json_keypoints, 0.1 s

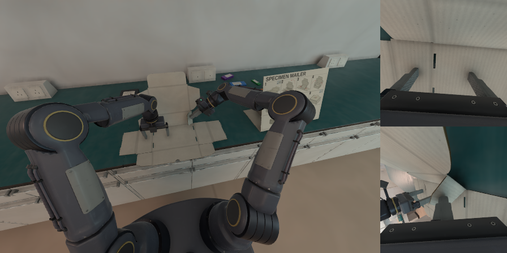R 558 -130 71, 2 76 -65, -2 -65 -76, 0. L 507 79 15, 0 0 -100, -3 -100 0, 110. Base. Camera 48 -16 573, 65 -13 -75, -20 -98 0
{"right": {"points": [555.5, -221.6, 148.5, 558.0, -123.6, 78.5, 557.6, -136.5, 63.3]}, "left": {"points": [507.1, 79.0, 134.8, 505.5, 14.2, 14.8, 509.5, 143.8, 14.8]}, "base": [0.0, 0.0, 0.000]}

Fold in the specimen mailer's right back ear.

{"right": {"points": [561.3, -207.2, 144.4, 563.8, -109.1, 74.7, 563.4, -122.0, 59.4]}, "left": {"points": [507.2, 78.8, 125.4, 505.1, 14.0, 5.3, 509.4, 143.6, 5.4]}, "base": [0.0, -0.1, 0.000]}
